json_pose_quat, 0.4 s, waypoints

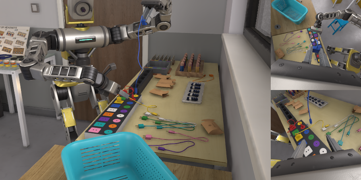R 499 13 887, -21 77 -60, 97 26 0, 70. L 456 170 1206, 15 -57 -80, -97 -26 0, 22. Base. Camera 1517 -502 1320, -81 47 -34, 50 86 0
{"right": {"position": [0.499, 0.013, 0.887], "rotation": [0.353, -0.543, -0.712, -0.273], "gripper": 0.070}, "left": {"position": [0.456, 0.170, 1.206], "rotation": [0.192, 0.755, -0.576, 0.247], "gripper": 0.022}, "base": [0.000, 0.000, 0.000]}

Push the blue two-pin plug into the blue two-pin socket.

{"right": {"position": [0.496, 0.024, 0.883], "rotation": [0.365, -0.540, -0.705, -0.279]}, "left": {"gripper": 0.000}}
